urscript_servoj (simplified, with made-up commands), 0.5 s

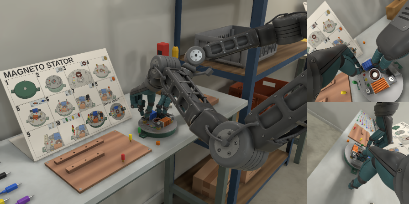R joints 73 11 -95 57 106 -43 -43, 604 64 38, 1 2 -100, 21 98 2, 86, tips 15 -4 125, 24 97 125, 6 97 125, -10 40 66. L joints 32 18 -27 86 15 -73 24, 648 177 63, 0 0 -100, -100 4 0, 0, tips 15 -35 124, 16 -57 125, 6 -44 69, -10 -41 62. Torso joints 405. Base. Camera 19 872 529, 59 -70 -41, -76 -65 1
right: servoj([1.2776, 0.1848, -1.6639, 0.9996, 1.8537, -0.7436, -0.7580])
right: rq_move(26)
right: set_thumb([0.015, -0.004, 0.125])
right: set_index([0.024, 0.097, 0.125])
right: set_middle([0.006, 0.097, 0.125])
right: set_ring([-0.010, 0.040, 0.066])
left: servoj([0.5597, 0.3096, -0.4798, 1.5082, 0.2667, -1.2826, 0.4162])
left: rq_move(255)
left: set_thumb([0.015, -0.035, 0.124])
left: set_index([0.016, -0.057, 0.125])
left: set_middle([0.006, -0.044, 0.069])
left: set_ring([-0.010, -0.041, 0.062])
set_torso([0.405])
set_base([0.000, 0.000, 0.0000])

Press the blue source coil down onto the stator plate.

right: servoj([1.2780, 0.1755, -1.6740, 0.9860, 1.8494, -0.7539, -0.7482])
right: rq_move(27)
right: set_thumb([0.015, -0.004, 0.124])
right: set_middle([0.005, 0.097, 0.126])
left: servoj([0.5592, 0.3098, -0.4798, 1.5095, 0.2666, -1.2833, 0.4165])
left: set_thumb([0.015, -0.040, 0.123])
left: set_index([0.016, -0.054, 0.124])
left: set_middle([0.006, -0.044, 0.070])
